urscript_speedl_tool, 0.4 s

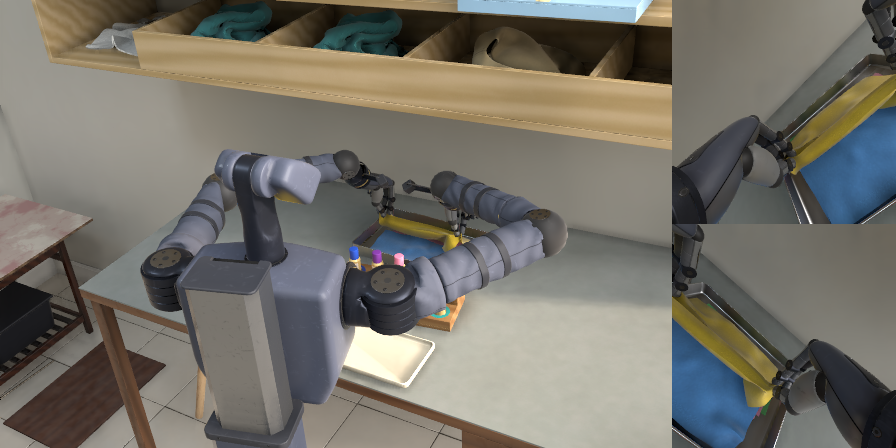R 212 1032 1633, 4 100 6, 44 -7 89, 0, tips 16 34 123, 23 45 124, 6 42 122, -10 43 56, -22 41 51. L 31 1035 1756, 4 100 6, -68 7 -73, 0, tips 19 -39 123, 26 -50 125, 5 -39 121, -10 -43 56, -22 -42 51. Base. Camera 1128, -5 52 85, 100 10 0

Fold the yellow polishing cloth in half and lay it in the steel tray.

speedl(in_tool([0.012, -0.076, 0.057, 0.22, 0.04, 0.01]), a=5) # right
rq_move(255) # right
set_thumb([0.000, 0.000, 0.000]) # right
set_index([0.000, 0.000, 0.000]) # right
set_middle([0.000, 0.000, 0.000]) # right
set_ring([0.000, 0.000, 0.000]) # right
set_little([0.000, 0.000, 0.000]) # right
speedl(in_tool([0.010, 0.074, 0.055, -0.21, 0.04, 0.02]), a=5) # left
rq_move(255) # left
set_thumb([0.000, 0.000, 0.000]) # left
set_index([0.000, 0.000, 0.000]) # left
set_middle([0.000, 0.000, 0.000]) # left
set_ring([0.000, 0.000, 0.000]) # left
set_little([0.000, 0.000, 0.000]) # left
set_base([0.000, 0.000, 0.000])
